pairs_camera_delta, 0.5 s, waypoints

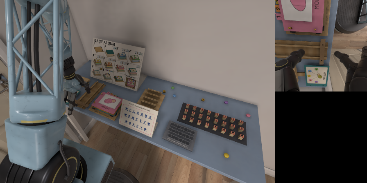R -357 41 895, 5 69 72, -43 67 -61, 98, tips 0 -66 176, 30 124 157, 0 55 178, -30 124 157. Base. Camera 1540, -4 -68 -73

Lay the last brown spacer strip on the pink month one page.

position x=-23 y=+8 z=+19 rotation rx=+0.0 ry=-0.4 rz=+0.1 grip=-36 thumb thumb_x=+0 thumb_y=+16 thumb_z=+0 index index_x=+0 index_y=+0 index_z=+1 middle middle_x=+0 middle_y=-23 middle_z=-18 ring ring_x=+0 ring_y=+0 ring_z=+0 | base forward=+1 left=+0 turn_left=+0.0
